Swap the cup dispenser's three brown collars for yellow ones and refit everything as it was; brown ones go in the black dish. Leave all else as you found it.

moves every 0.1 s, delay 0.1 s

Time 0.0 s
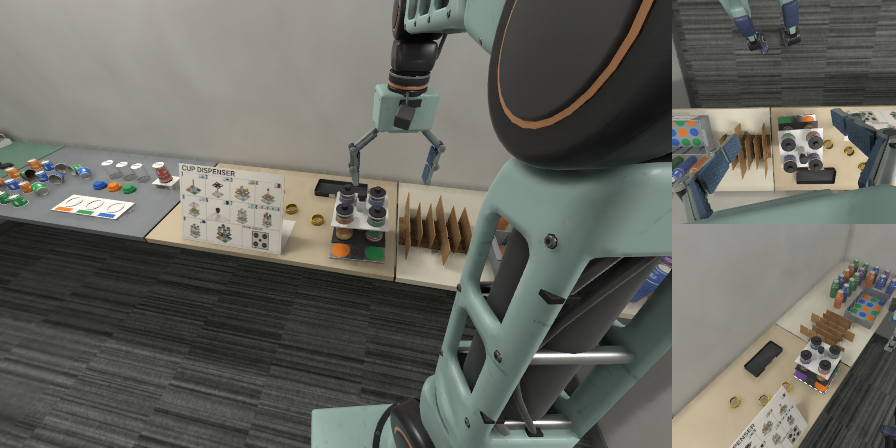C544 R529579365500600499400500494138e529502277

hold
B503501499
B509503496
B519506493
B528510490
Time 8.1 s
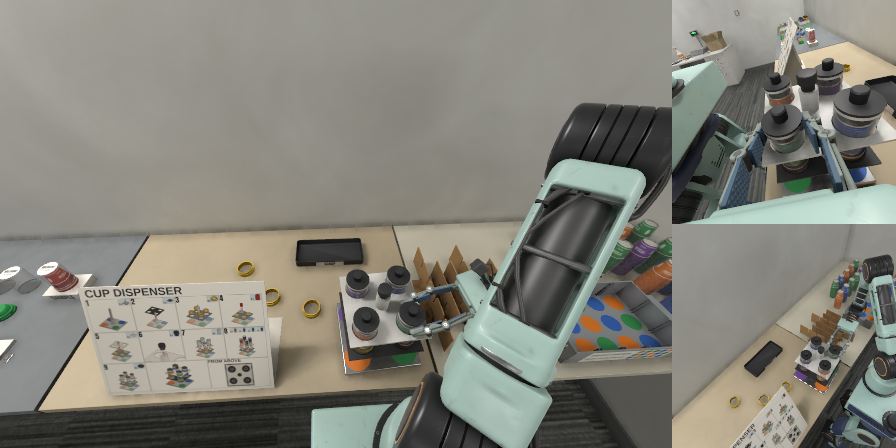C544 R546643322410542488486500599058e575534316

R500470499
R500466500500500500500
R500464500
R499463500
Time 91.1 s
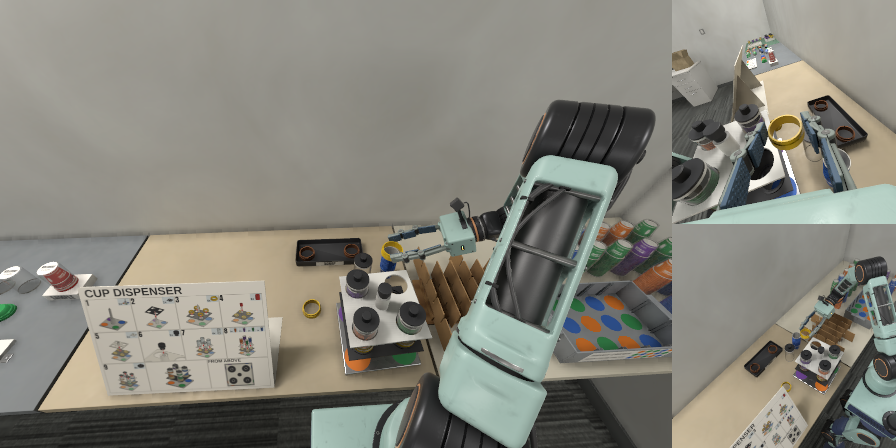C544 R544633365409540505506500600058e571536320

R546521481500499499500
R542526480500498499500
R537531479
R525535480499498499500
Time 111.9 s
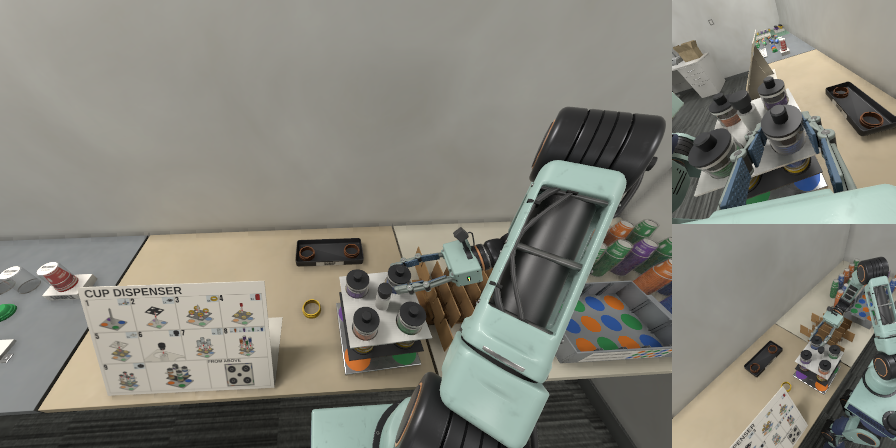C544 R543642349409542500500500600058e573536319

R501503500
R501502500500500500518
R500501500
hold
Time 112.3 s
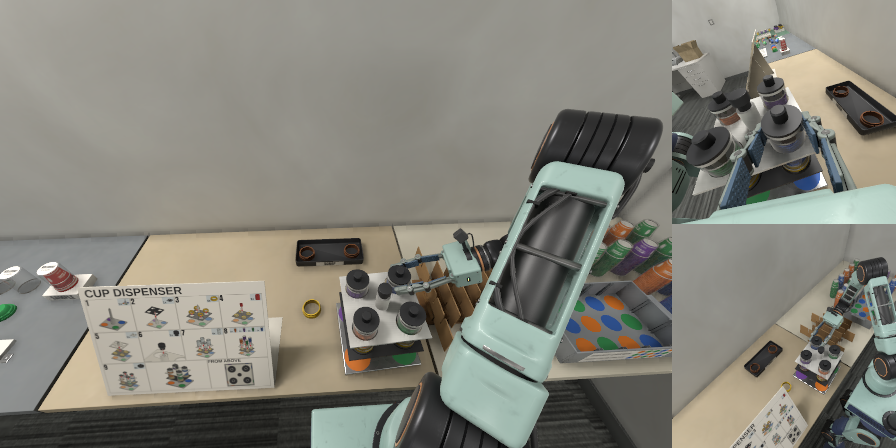C544 R543643349409542500500500600059e574537320

hold
hold
hold
R510495500
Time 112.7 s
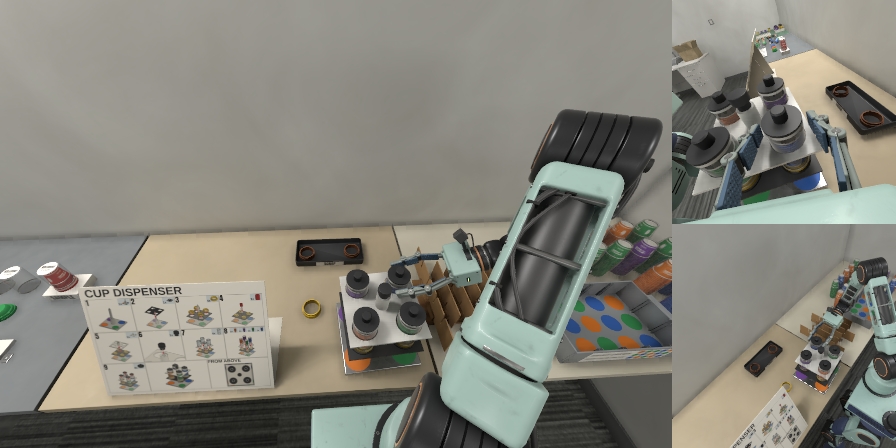C544 R543643349409542500500500600076e574537320

R520491500
R526488499500501499500
R525488499500502499500
R524488499500507498500
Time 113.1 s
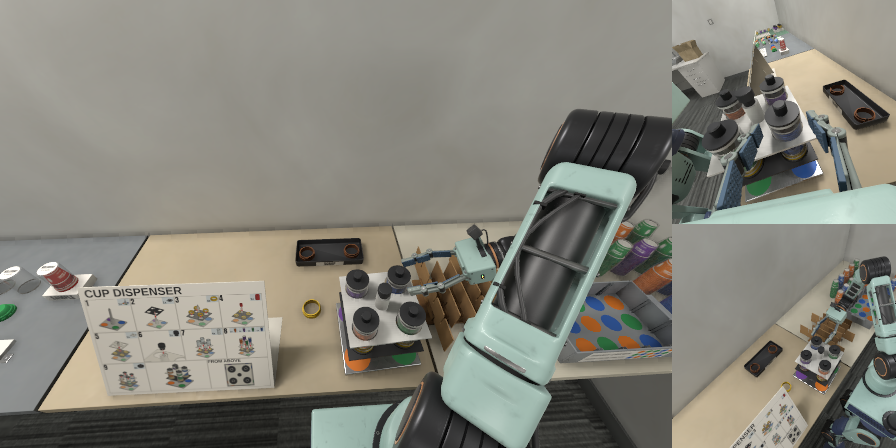C544 R551639348410543501501500600076e575536318

R523489499500512496500
R522488499499516494500
R523488500499518494506
R524489501499518494500
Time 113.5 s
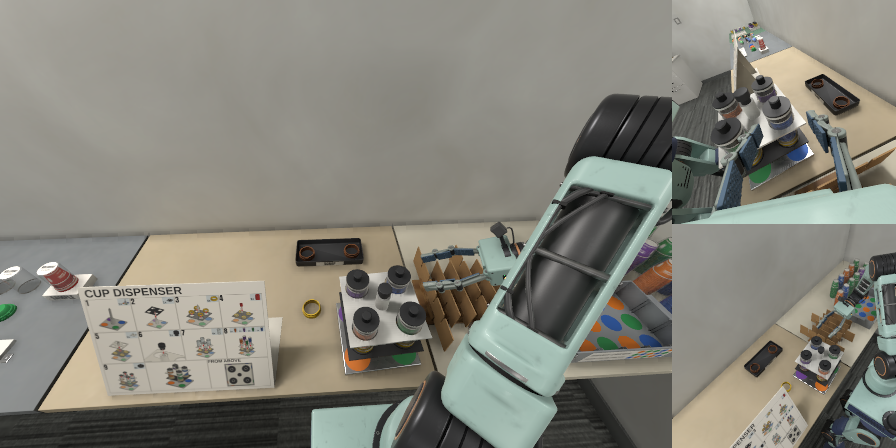C544 R560635348414548515517500598076e576530311

R524489501498518494500
R523489502497518494500
R523490502497519495500
R523490503497519495500
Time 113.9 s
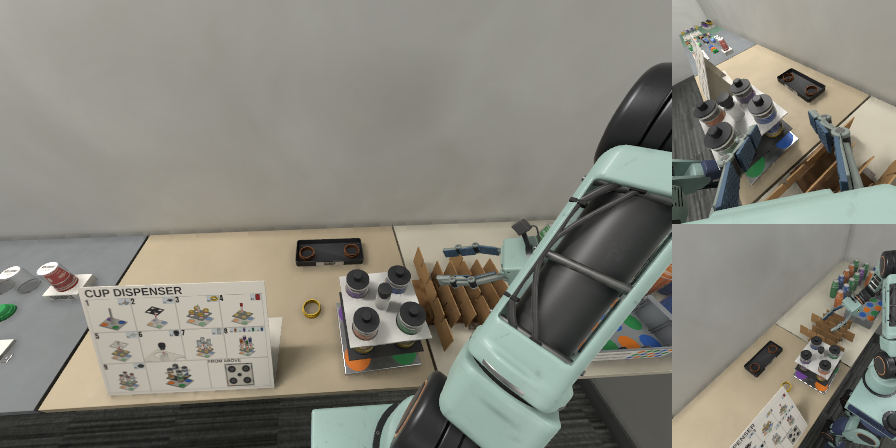C544 R571630349427557538546500589082e573522302

R523490503497519495500
R521491504497518496500
R521492504497518496500
R521492504496518496500
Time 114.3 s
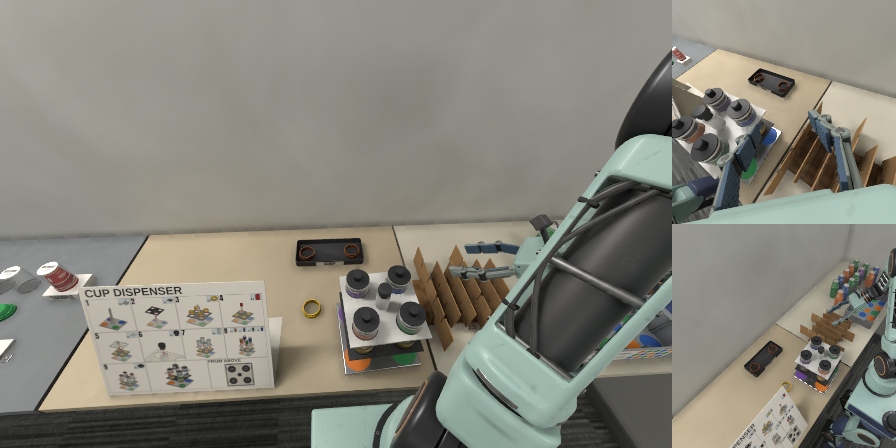C544 R580626350442563552567500574082e567515295

R520492505496519497500
R520493505497519498500
R519493505497519498500
R520493506497519498500
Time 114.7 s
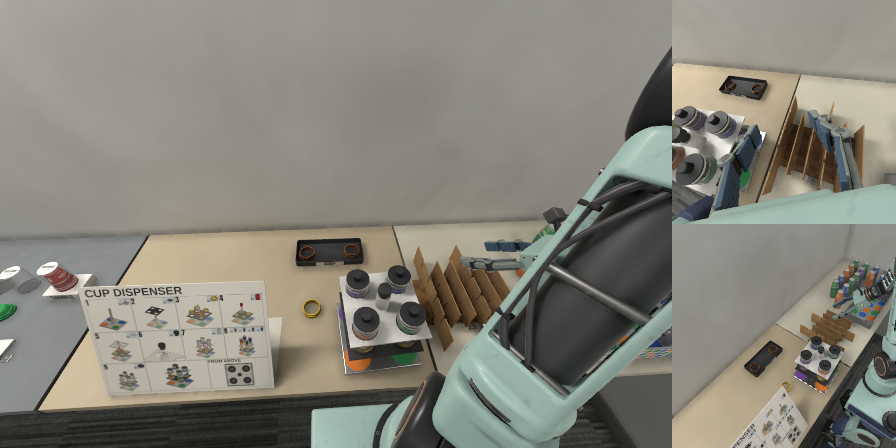C544 R590623352464569563587500550082e561510289

R518494505496519498500
R518495506497519499500
R518495506497519499500
R518495506497519499500
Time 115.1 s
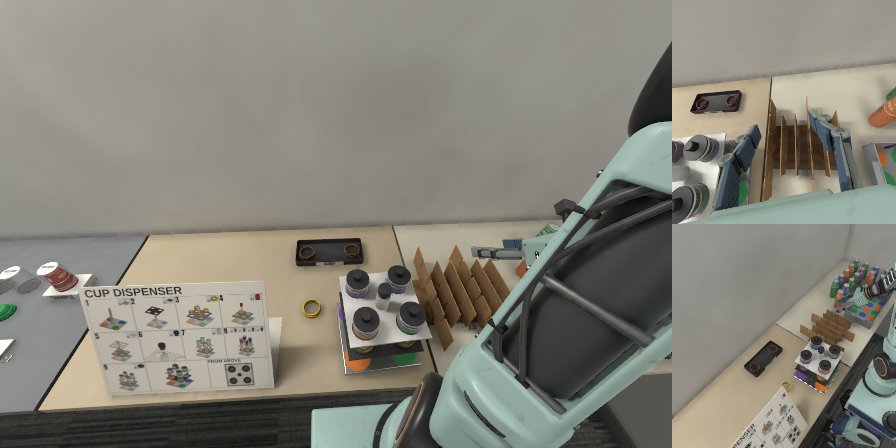C544 R598620355484572567597501523082e554506284

R517495506498520499500
R515496505498519500500
R515497506498519500500
R516497506499520500500
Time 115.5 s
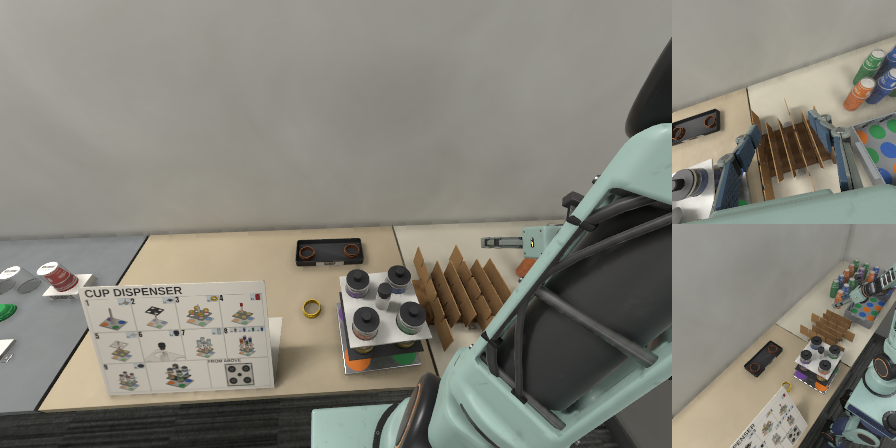C544 R605618357503575566600500494082e549504280

R514497506499520500500
R513497506499519500500
R514498506499519500500
R513499505500520500500
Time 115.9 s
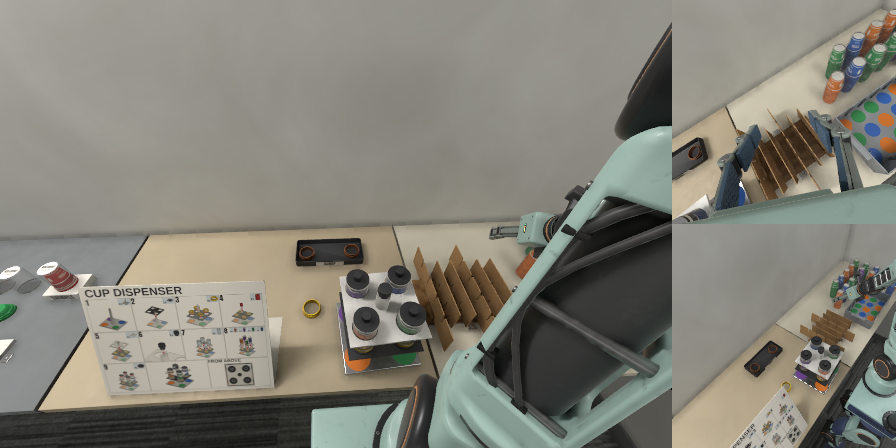C544 R612618360522576561594500466082e546503279

R512499505501520500500
R511499505501519499500
R511499505501519499500
R510500505501519499500
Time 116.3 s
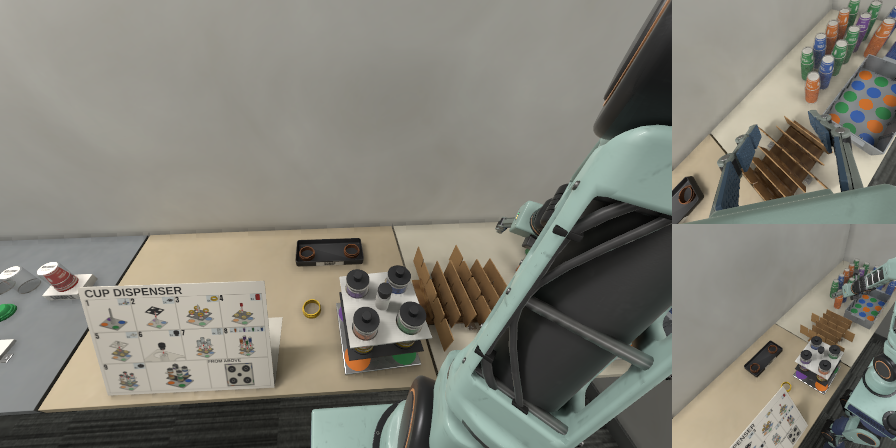C544 R617617362539576552580500440082e544504280

R510499505501520499500e500503510
R509499505501519498500e501503511
R509500504502519498500
R508500505502519498500
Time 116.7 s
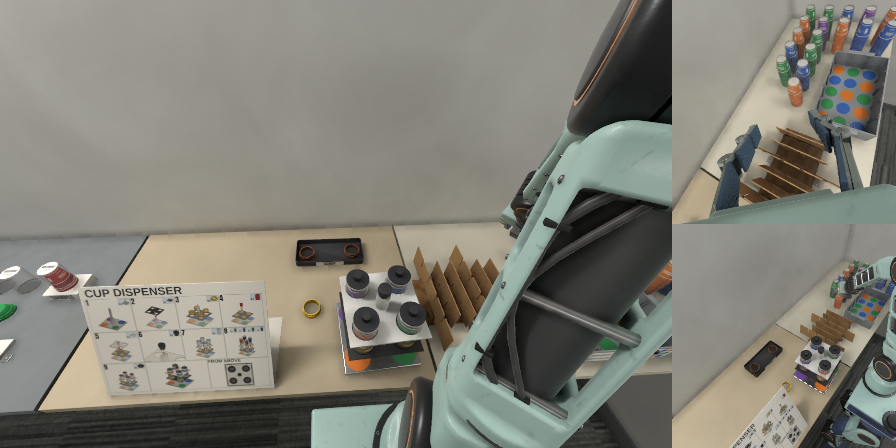C544 R621617364554574539559500419082e544505285

R507501504502519497500
R507501503501519497500
R506501504501519497500
R506502504501519496500
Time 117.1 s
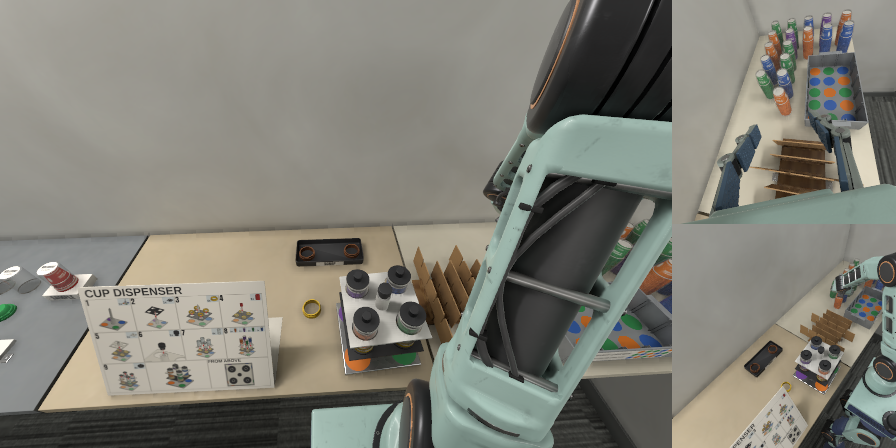C544 R624618365566571523533500406082e544507293

R505502503501518495500e502512524
R504502503501518495500
R505502502501519495500
R504502503500519495500
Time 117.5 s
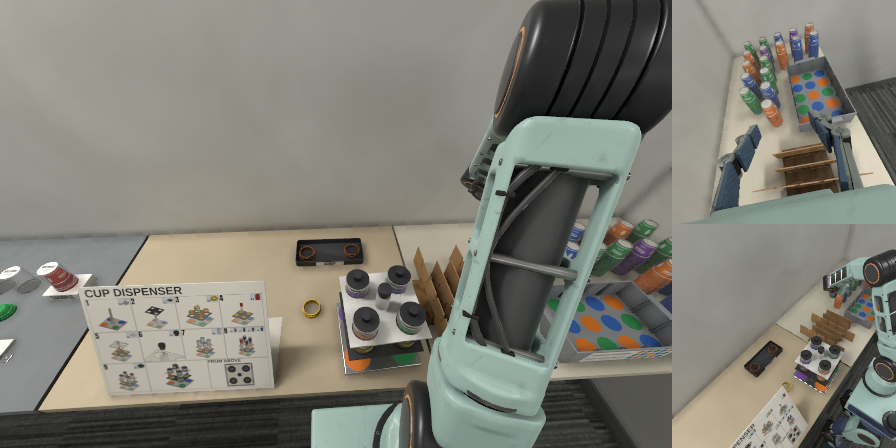C544 R626618366575566504506500400082e544513303

R503502503499519494500
R502502503499518494500
R502502502499518494500
R502501501499518494500
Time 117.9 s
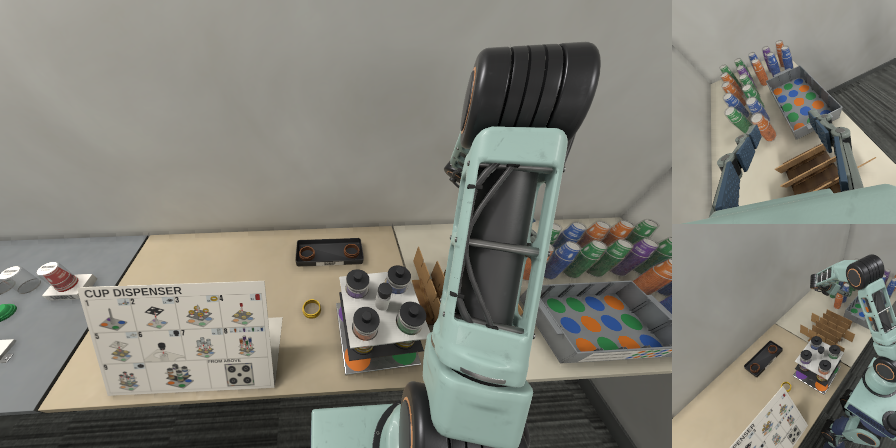C544 R628619367578559482478500403082e544521316

R502502502498518493500
R501502502497517493500
R500502502496517493500
R500501501496516494500
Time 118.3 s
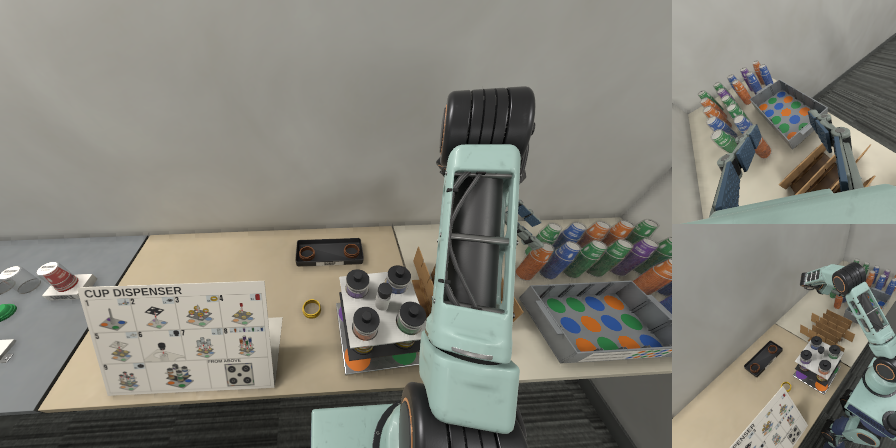C544 R628620368576551459452500412082e545534328

R500501501497514495500
R500501500498510496500
R500501500498506497500
R500500500499503498500
